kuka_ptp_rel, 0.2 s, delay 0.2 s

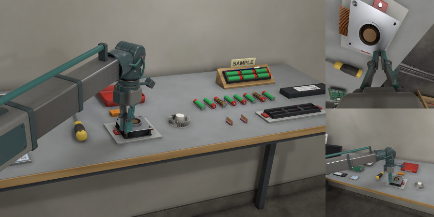R joints -38 94 150 152 0 -95 -167, 645 471 849, 0 0 -100, 43 -90 0, 6. Torso joints 527. Camera 193 -714 1501, 39 82 -42, 91 -40 7

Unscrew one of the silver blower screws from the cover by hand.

PTP_REL {A1 -0.09, A2 0.00, A3 -0.2, A4 -0.2, A5 -0.39, A6 0.09, A7 0.90}
GRIP(16.1)
